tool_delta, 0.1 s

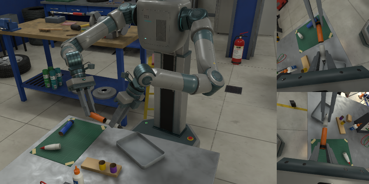R -233 611 955, 29 82 -49, -58 -26 -77, 24. L -115 612 869, -50 87 2, 57 31 76, 23. Camera 704, -1 47 88, 100 2 0

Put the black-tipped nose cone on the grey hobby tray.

R500500501498500506497 L496501499499500497490
